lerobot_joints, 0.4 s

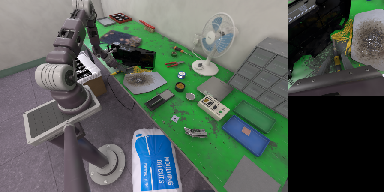R joints -48 68 6 108 -116 38 -10, 490 316 26, 58 -6 -82, -10 -99 1, 40. Camera 156 -400 631, 38 50 -78, 79 -61 0
{"j1.pos": -48.1, "j2.pos": 68.2, "j3.pos": 5.9, "j4.pos": 108.5, "j5.pos": -115.9, "j6.pos": 38.5, "j7.pos": -9.9, "grip.pos": 37}

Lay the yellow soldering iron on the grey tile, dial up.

{"j1.pos": -47.4, "j2.pos": 69.5, "j3.pos": 5.8, "j4.pos": 107.2, "j5.pos": -117.2, "j6.pos": 38.3, "j7.pos": -9.6, "grip.pos": 37}
